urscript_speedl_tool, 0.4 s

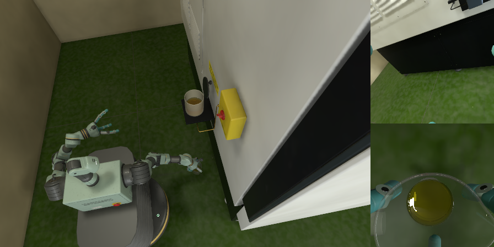R -9 1795 635, 34 94 6, -22 15 -96, 85, tips 0 -48 146, 37 26 147, -49 32 146. L -544 1151 717, 78 22 59, 61 -1 -79, 142, tips 0 82 147, 71 -41 147, -71 -41 147. Camera 1937, -5 86 51, 100 6 0

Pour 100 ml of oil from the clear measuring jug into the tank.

speedl(in_tool([-0.034, 0.016, 0.102, 0.00, 0.00, -0.01]), a=5) # right
rq_move(128) # right
set_thumb([0.000, 0.000, 0.000]) # right
set_index([0.000, 0.000, 0.000]) # right
set_middle([0.000, 0.000, 0.000]) # right
speedl(in_tool([0.000, 0.000, 0.000, 0.00, 0.00, 0.00]), a=5) # left
rq_move(0) # left
set_thumb([0.000, 0.000, 0.000]) # left
set_index([0.000, 0.000, 0.000]) # left
set_middle([0.000, 0.000, 0.000]) # left
